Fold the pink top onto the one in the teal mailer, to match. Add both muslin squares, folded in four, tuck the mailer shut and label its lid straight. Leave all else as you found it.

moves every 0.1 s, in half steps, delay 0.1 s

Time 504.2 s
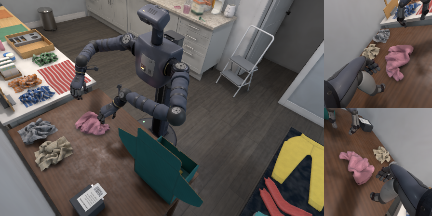C545 R389726492505600499479500402047t515516625i521578625m504578625r488579621l472581609e386694595 L440726446498600505595500530042t515482624i521425625m504425625r487424622l473423609e533669409

R497500504
L500502500
hold
L504502498
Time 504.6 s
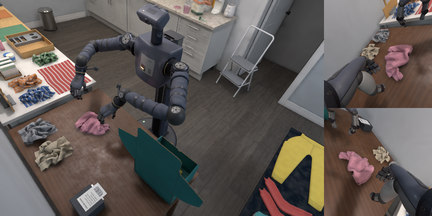C545 R389726492505600499479500402047t515516625i521578625m504578625r488579621l472581609e386693595 L439726447499600505595500530042t515482624i521425625m504425625r487424622l473423609e532669409

R502500499 L502502499
hold
L500500500
hold
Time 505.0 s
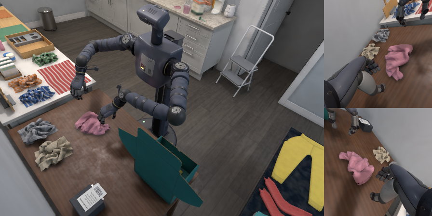C545 R389726492505600499479500402047t515516625i521578625m504578625r488579621l472581609e386694595 L439726447499600505595500530042t515482624i521425625m504425625r487424622l473423609e533669409

hold
R493518468500508496500t500506500i500495500m500495500r500495500l500494500 L471518497504492503500t500496500i500501500m500501500r500503500l500503500
R486536433498514492500 L444536495506486504500t501483497i499508499m500504499
R484544419497518490500r500495500 L431546492508484503500t500495500i500502500m500501500r500503500
